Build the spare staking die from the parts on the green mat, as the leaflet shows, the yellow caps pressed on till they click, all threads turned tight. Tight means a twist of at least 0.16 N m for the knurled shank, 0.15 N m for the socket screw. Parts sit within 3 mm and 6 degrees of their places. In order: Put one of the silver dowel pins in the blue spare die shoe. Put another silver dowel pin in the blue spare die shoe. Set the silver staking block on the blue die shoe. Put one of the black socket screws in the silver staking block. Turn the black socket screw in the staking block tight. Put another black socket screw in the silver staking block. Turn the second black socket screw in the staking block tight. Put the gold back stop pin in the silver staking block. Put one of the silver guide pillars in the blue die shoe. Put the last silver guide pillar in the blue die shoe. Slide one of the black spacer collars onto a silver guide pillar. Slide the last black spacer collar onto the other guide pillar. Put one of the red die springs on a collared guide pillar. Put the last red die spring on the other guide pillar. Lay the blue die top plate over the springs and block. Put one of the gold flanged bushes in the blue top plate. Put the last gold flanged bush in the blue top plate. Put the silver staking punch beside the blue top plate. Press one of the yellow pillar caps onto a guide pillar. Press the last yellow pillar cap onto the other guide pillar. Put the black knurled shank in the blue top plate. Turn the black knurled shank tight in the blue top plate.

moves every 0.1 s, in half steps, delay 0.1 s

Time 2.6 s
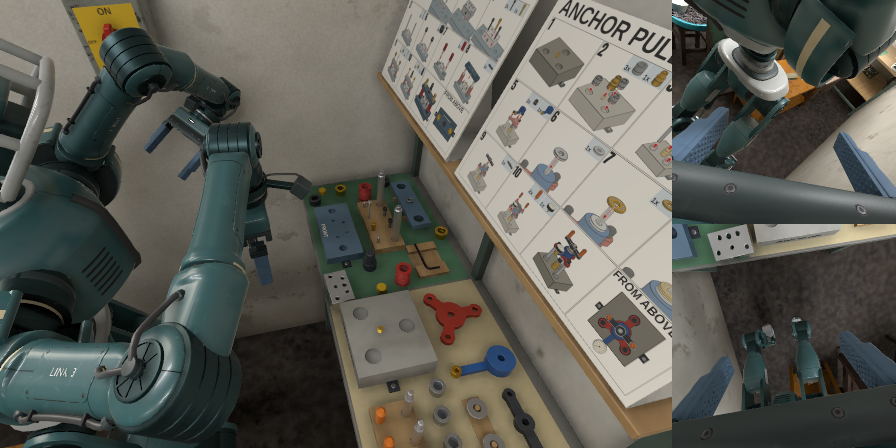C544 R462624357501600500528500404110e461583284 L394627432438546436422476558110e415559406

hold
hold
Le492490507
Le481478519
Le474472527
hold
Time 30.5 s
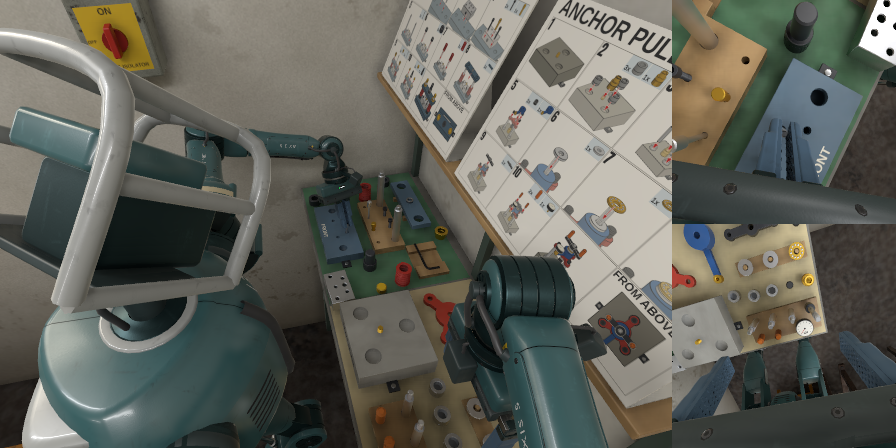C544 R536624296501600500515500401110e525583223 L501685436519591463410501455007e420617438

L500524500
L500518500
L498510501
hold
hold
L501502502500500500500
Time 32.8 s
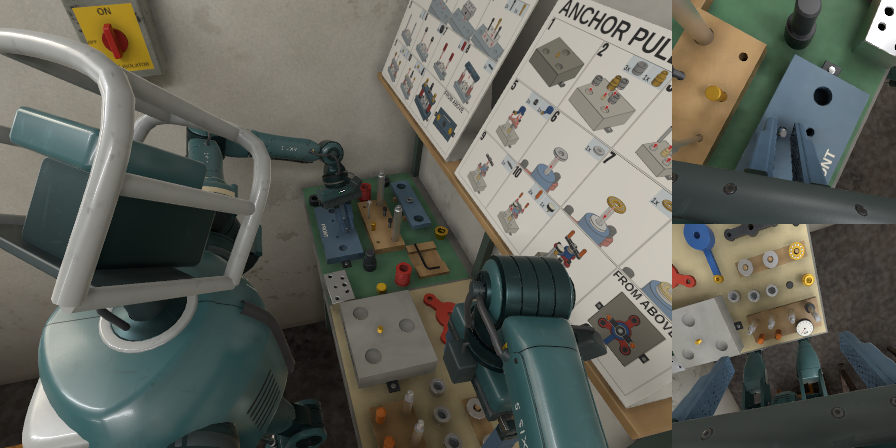C544 R536624296501600500515500401110e525583223 L501687436520591462410501456016e421617438

L491480446501506502540
L489490415503510501540
L485500399503512501540
L484506390502514504540e495504498
L484508389502514504500
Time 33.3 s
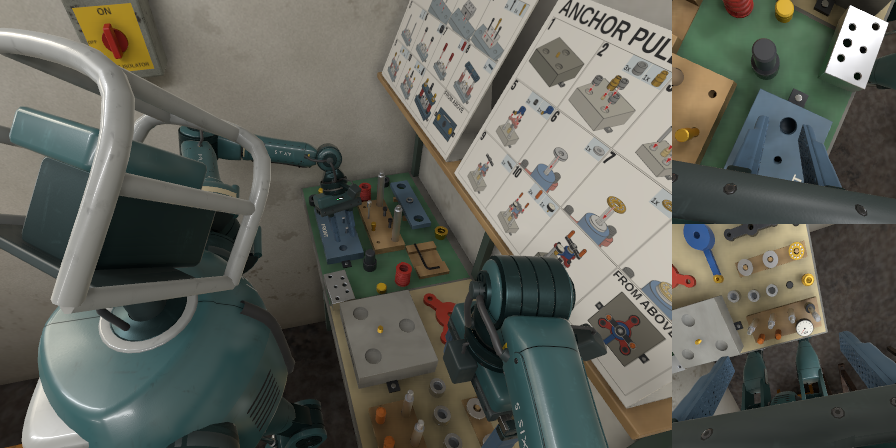C544 R536624296501600500515500401110e525583223 L498683421516591463408501461037e417617437

L485508392501514502500
L484508398501512502500
L487506416501510502500
L490504439500508500500
L495504466500504500500
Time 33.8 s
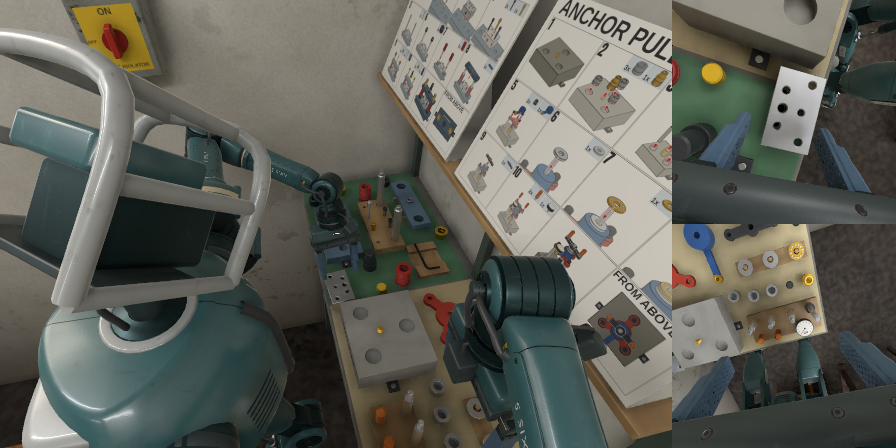C544 R536624296501600500515500401110e525583223 L495685395511592463404500471068e421616439

L498502488
hold
L500500500
hold
L500506500
L500516500502502499500
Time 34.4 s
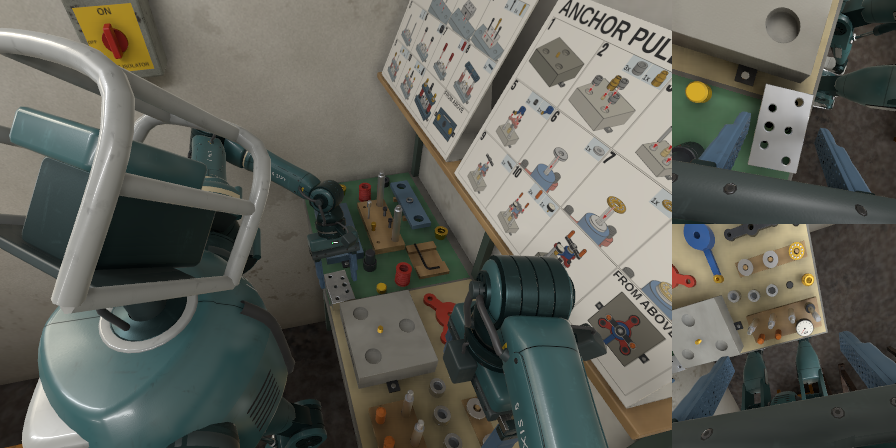C544 R536624296501600500515500401110e525583223 L494686389510593463403500474068e423616439

L500526500
L500532500
L501530502
L500526500
L500516500
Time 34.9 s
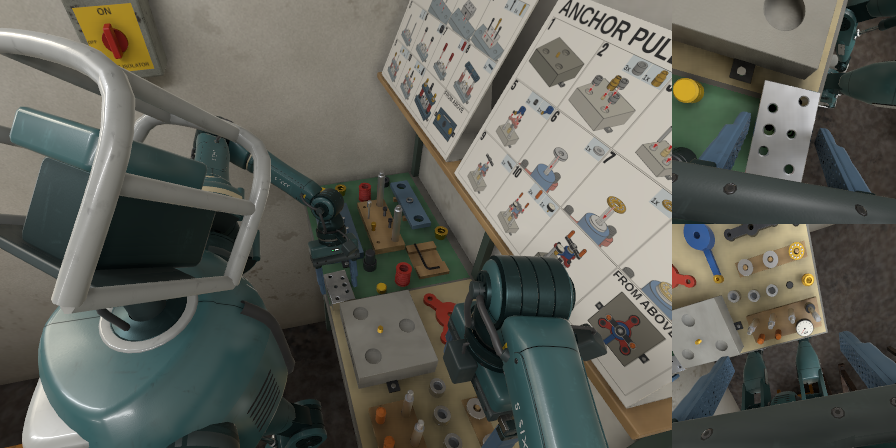C544 R536624296501600500515500401110e525583223 L494692389510593464403500475068e426615440

L500508500
hold
L500500500500500500476
hold
hold
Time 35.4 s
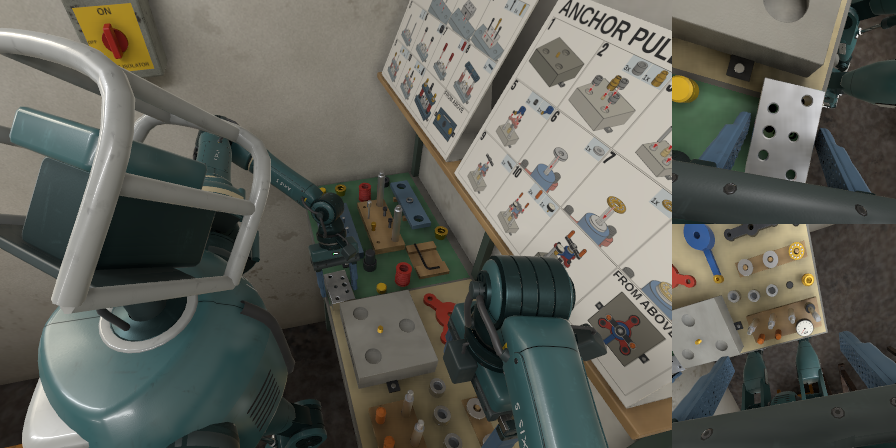C544 R536624296501600500515500401110e525583223 L494695389510593464403500475065e427615440

hold
hold
L500488500
L500472500
L503458519
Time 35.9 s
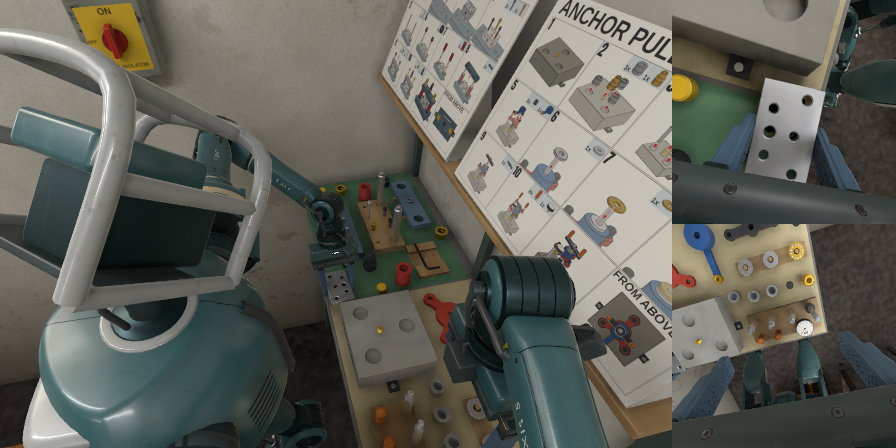C544 R537624296500600500515500401110e525583223 L494694389509593464403500475056e427615440

L504452550499502498500
L504452580
L504462596499504498500
L504472600e477508492
L505476602500502500500e491510496
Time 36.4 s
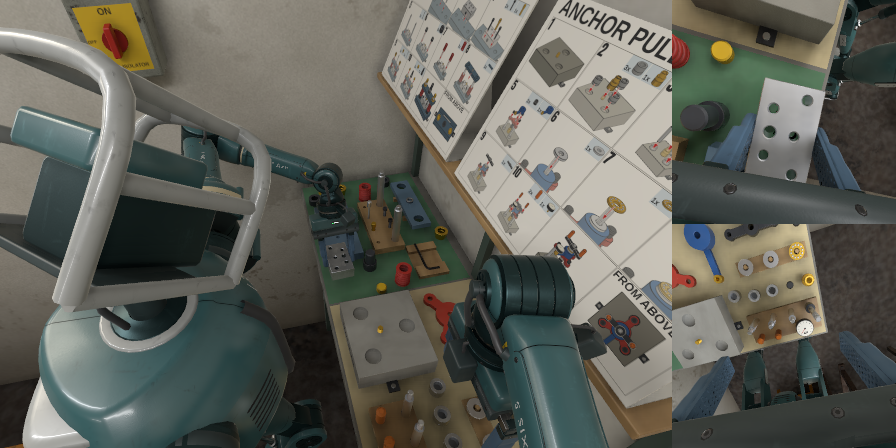C544 R536624296501600500515500401110e525583223 L494684406509593464403500477056e418616438

L505476602500502500500e502506499
L505476602500504500500e508500502
L505478599e516498505
L504482593500502500500e522498507
L504492571500502500500
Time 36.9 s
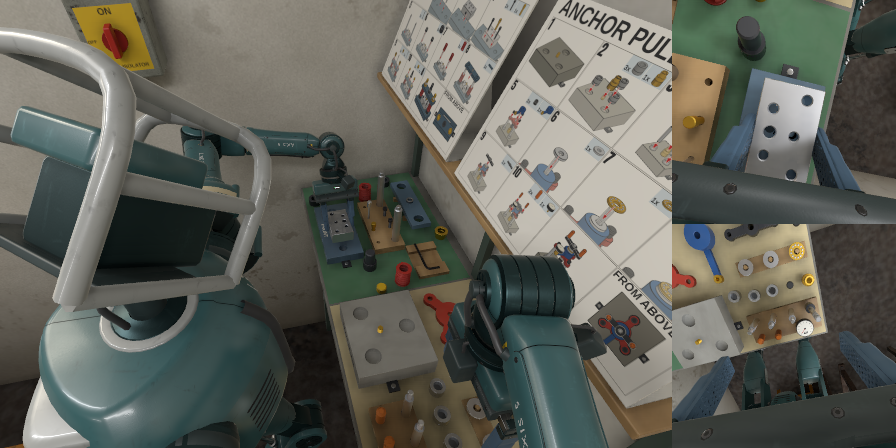C544 R537624296501600500515500401110e525583223 L495680433507593463402500479056e418617438

L504506541
L501512515
L500504504
hold
hold
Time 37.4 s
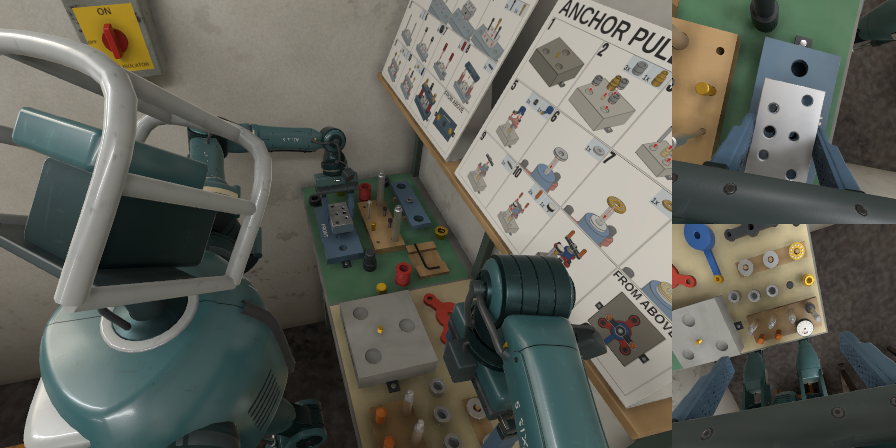C544 R537624296501600500515500401110e525583223 L495682441507593463402500480056e422616439

hold
hold
hold
L499492498
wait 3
L500494500
L500498500
L500506500
L500512500
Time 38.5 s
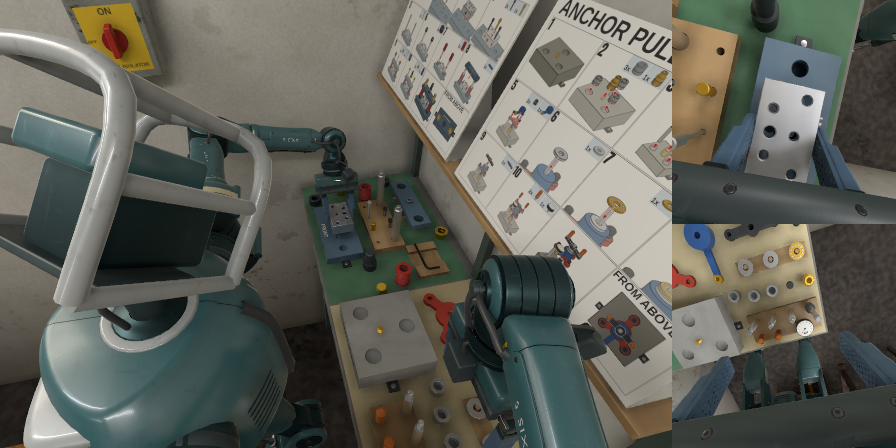C544 R537624296501600500515500401110e525583223 L495683441507593463402500480056e422616439

L500516500
L500518500
L500518500
L500512500
hold
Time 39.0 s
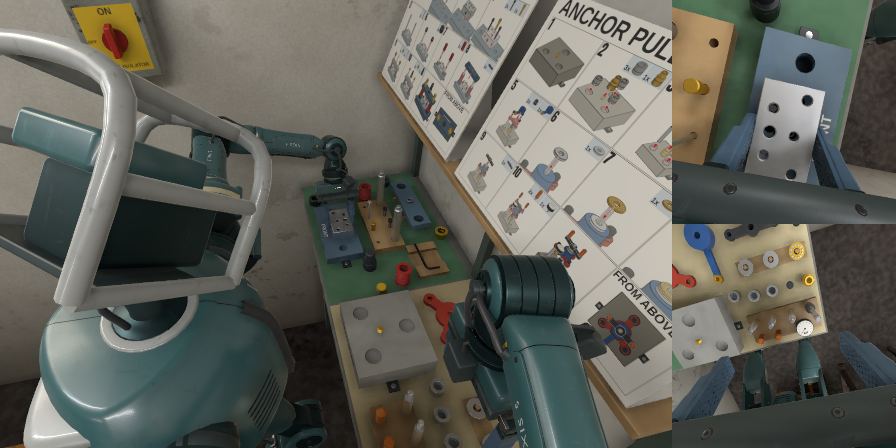C544 R536624296501600500515500401110e525583223 L496688441507593463402500480056e424616439

L498502501502500499500
hold
hold
L500494500500500500500
hold
hold
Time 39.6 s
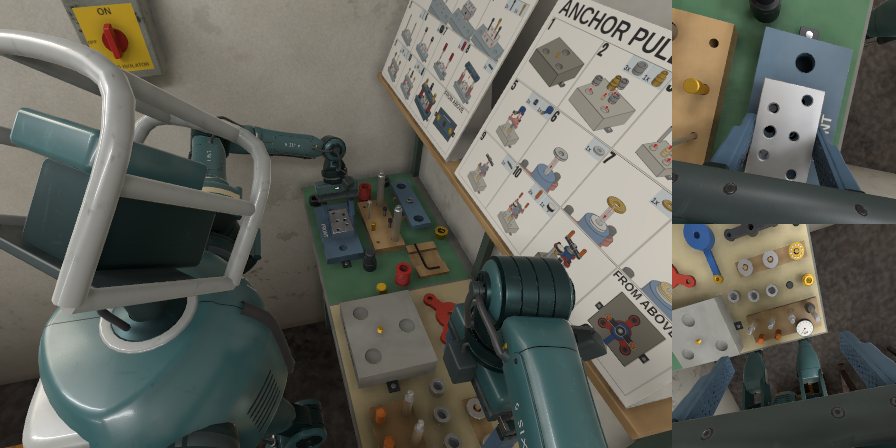C544 R536624296501600500515500401110e525583223 L496688441508593463402500480056e423616439

L500494500
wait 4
L500492500500500500510
L499498498500500500508
hold
hold
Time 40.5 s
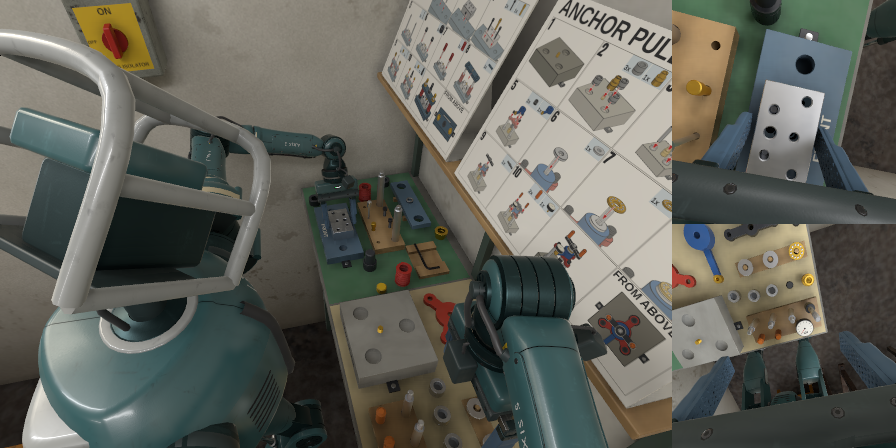C544 R536624296501600500515500401110e525583223 L496688441508593463402501480064e423615439

hold
L500494500
L500480500
L500452500
L501424502500498500500
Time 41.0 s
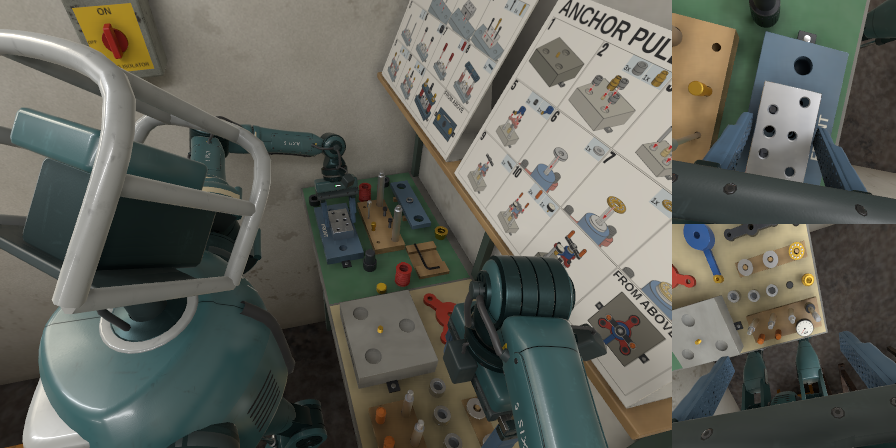C544 R536624296501600500515500401110e525583223 L496685441508593463402501480064e423615439

L514424504500482500500
L529448507498458501461
L541472512498442501500
L544486515497438499500
L544494515497436499500
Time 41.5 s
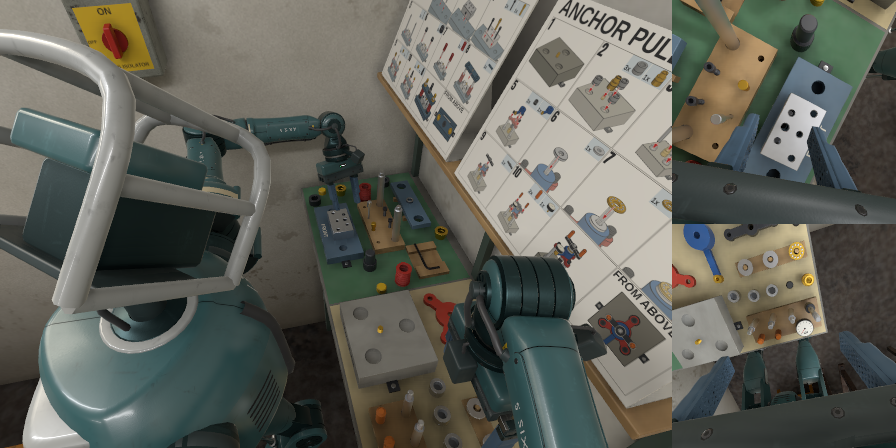C544 R536624296501600500515500401110e525583223 L502671443519592467413500451047e420615438

L544500515499436498500
L542502516500436500500e504506498
L541502517499438498500
L541500517499438498500
L539504518499436498500
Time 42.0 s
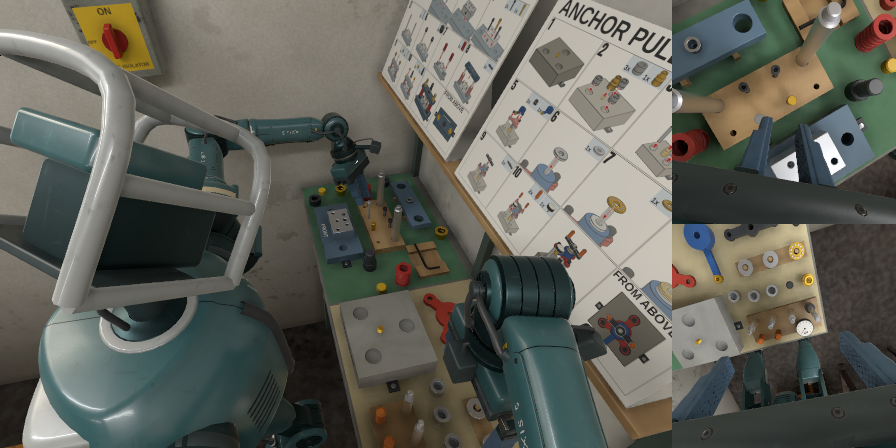C544 R536624296501600500515500401110e525583223 L512671447534592480450500414025e421616439

L541502517501436497500
L539502518501436497500
L539504518499438498500
L537508519499438498500
L534516518501438497500
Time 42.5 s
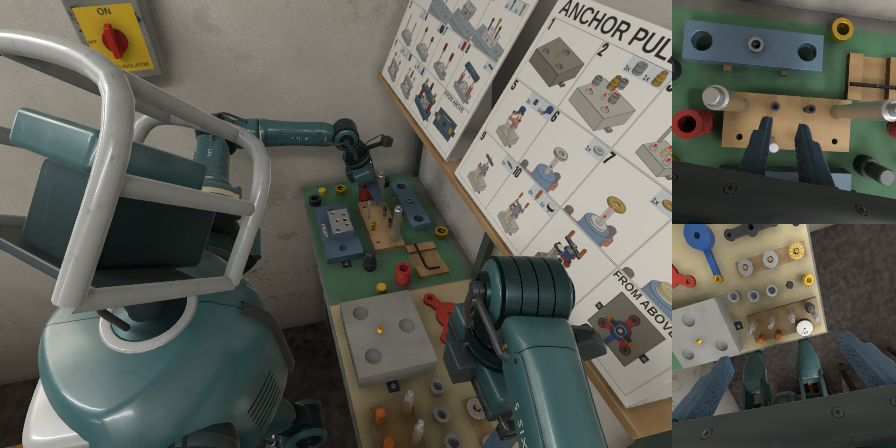C544 R536624296501600500515500401110e525583223 L524672452541591504511499401025e427614440

L531526515502444499500
L522534511502460499500
L510538506
L501528502
hold
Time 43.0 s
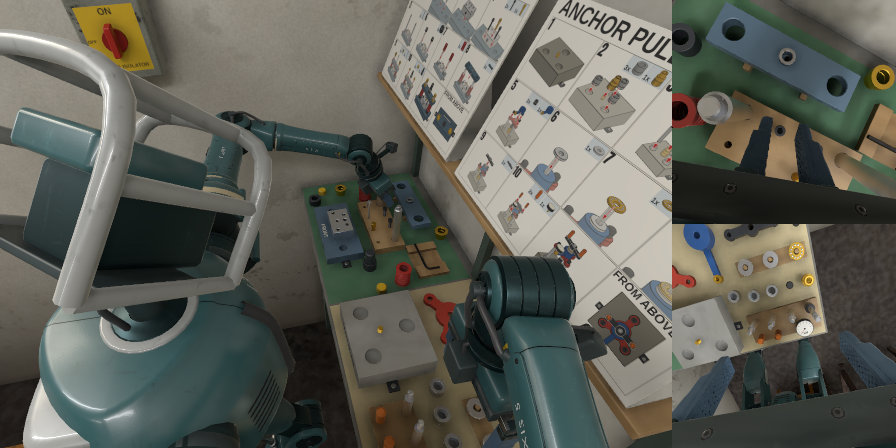C544 R536624296501600500515500401110e525583223 L529680455538591519544500410025e436613441

L499502498500500500500
hold
hold
L499506503
L499516503
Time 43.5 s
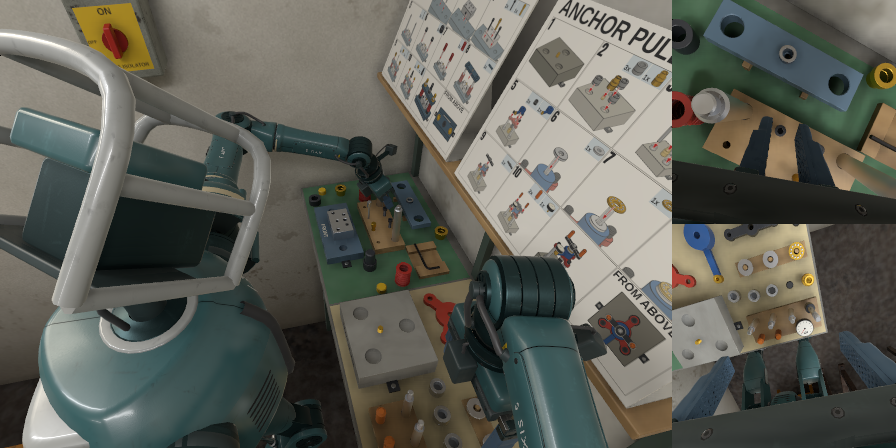C544 R536624296501600500515500401110e525583223 L529680455538591519544500410025e436614441

L501524502
L500526500
L500518500
hold
hold
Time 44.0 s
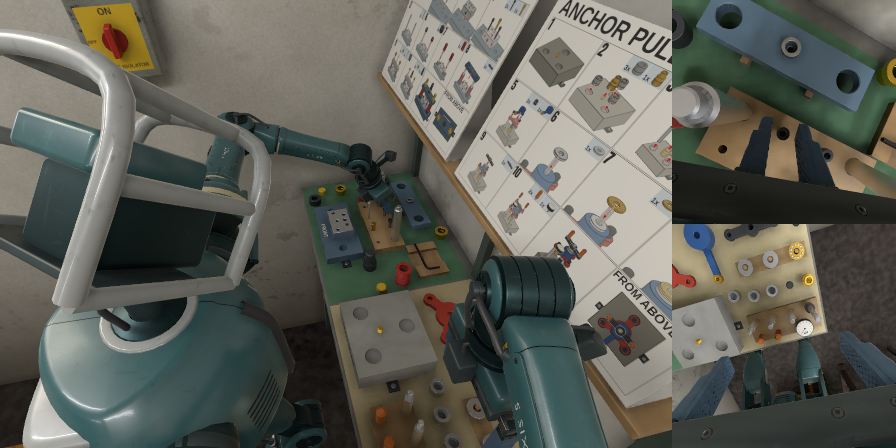C544 R536624296501600500515500401110e525583223 L529686455538591519544500410025e437614441

L500500500500498500475
hold
hold
hold
hold
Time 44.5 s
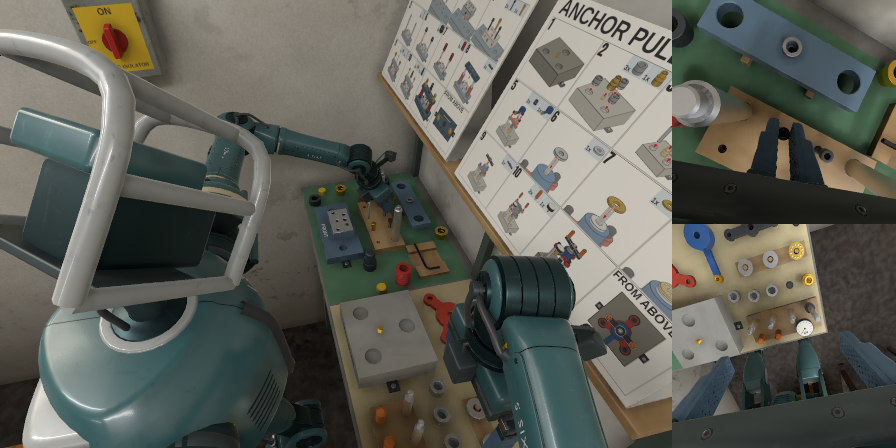C544 R536624296501600500515500401110e525583223 L529686455538591519545500411012e437614441

hold
L500496500
L500482500
L500466500
L500452500
L499440498
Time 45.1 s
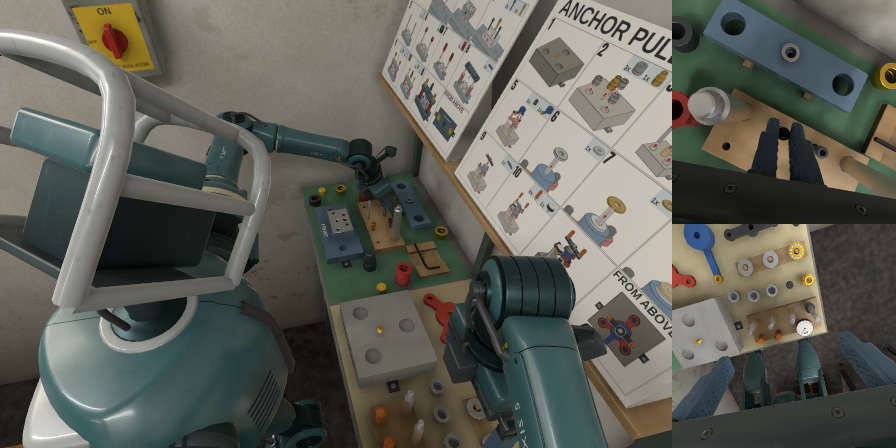C544 R536624296501600500515500401110e525583223 L529681456538591519545500411012e436614441

L496424497
L483418498
L452440491
Re499500498 L421470488e420518486
L403494484e406526478
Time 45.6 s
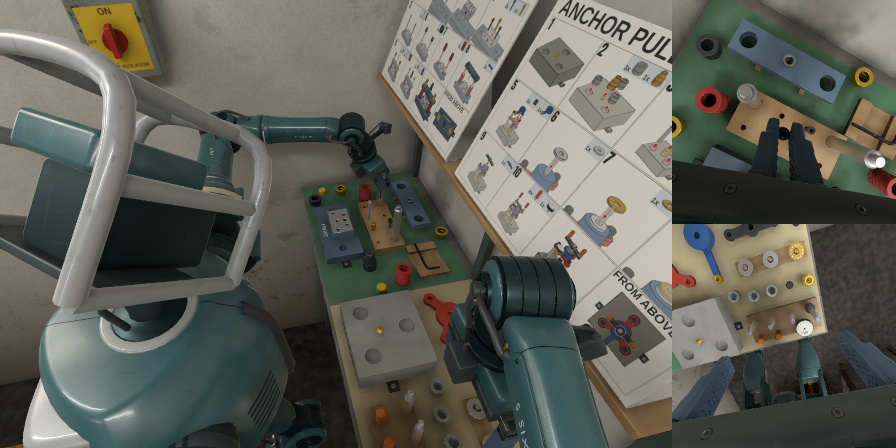C544 R537624296500600500515500401110e525583223 L522664454538591519545500411012e429613440

L400508483e404528469
L399516481498502501500
L400516483
L405518483
L417522485e425516449
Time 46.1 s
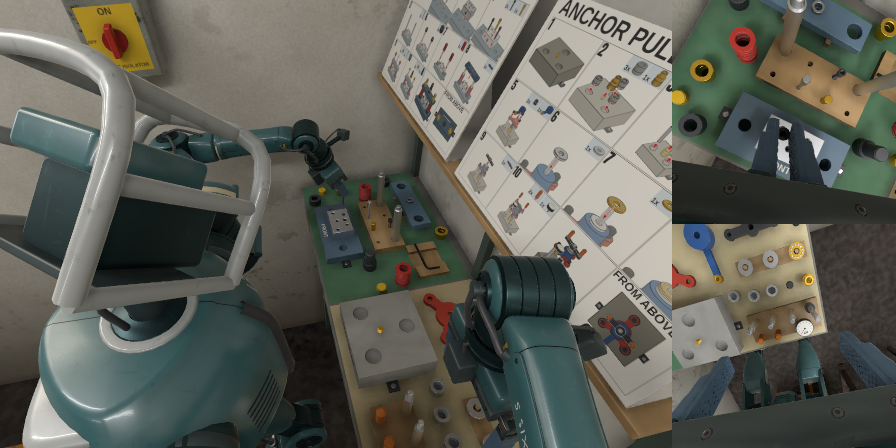C544 R536624296500600500515500401110e525583223 L496666449538590519544500410012e403619431

L447524490e453516464
L475526495
L493516499
hold
hold
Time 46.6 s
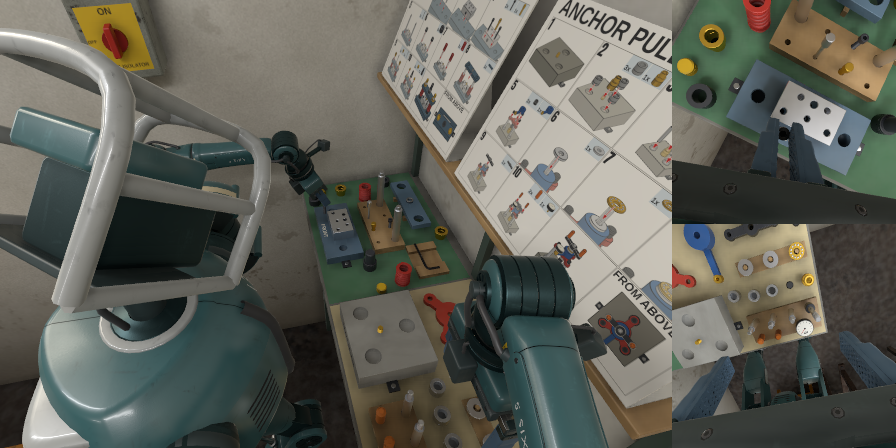C544 R536624296501600500515500401110e525583223 L486671447538591518544500410012e392622423

hold
hold
L501502502
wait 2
L501500502
L513500507
L527500513
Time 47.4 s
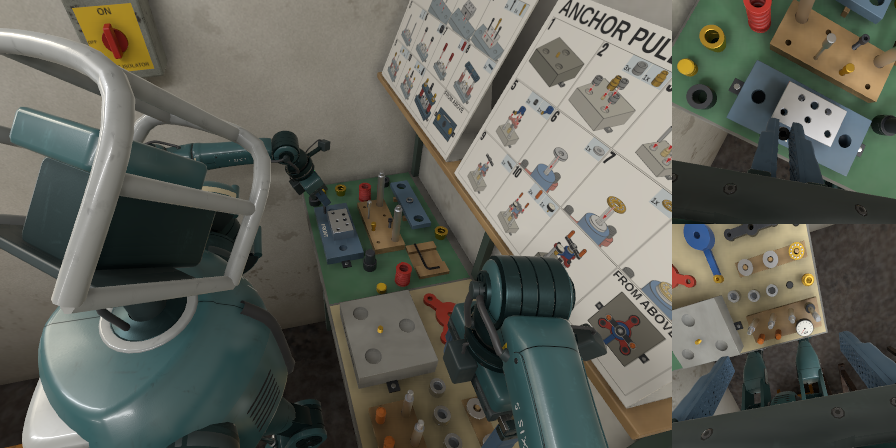C544 R536624296501600500515500401110e525583223 L486671448538591518544500410012e392622423

L527502513501500502500
L518502508
L509502504
L505504502
L501512502
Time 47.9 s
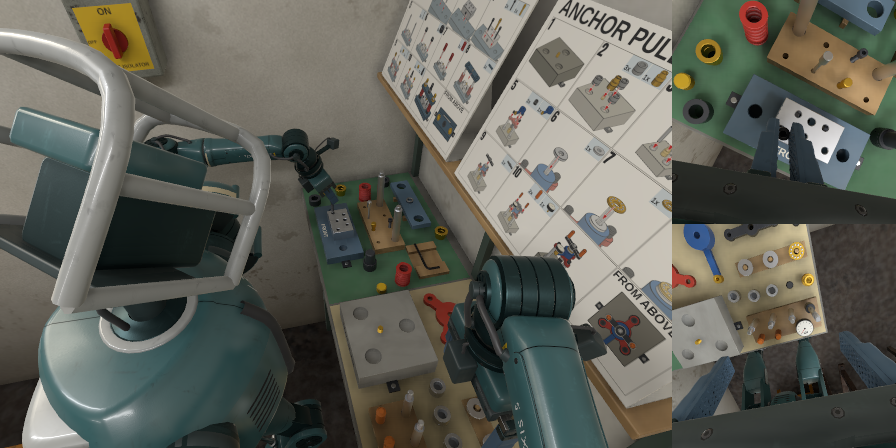C544 R536624296501600500515500401110e525583223 L492672450537591519544500410012e397621427

L500518500
L500526500
L500534500
L500534500e503506501
L500526500
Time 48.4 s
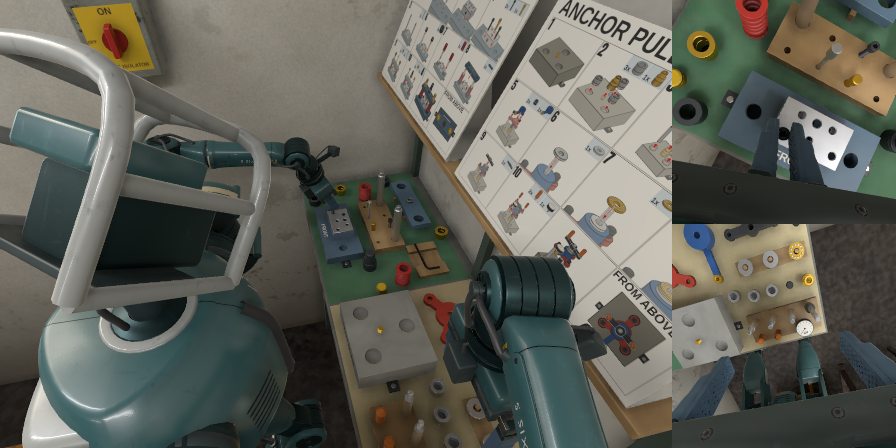C544 R536624296501600500515500401110e525583223 L492678450537591519544500410012e398620428

L500520500
L499516498
L500510500
L498508501
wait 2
L501502502500500500500
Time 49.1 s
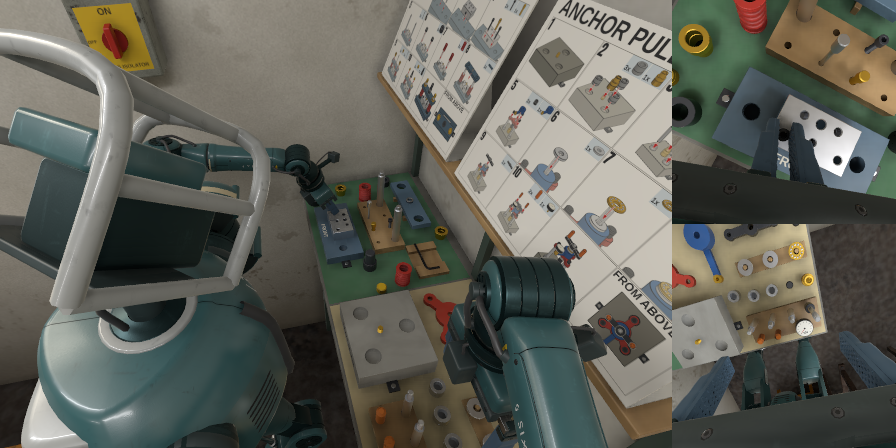C544 R536624296501600500515500401110e525583223 L492682450538591519544500410012e398621428

hold
hold
hold
L500500500
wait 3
L500500500500500500510
L500500500500500500507
hold
hold
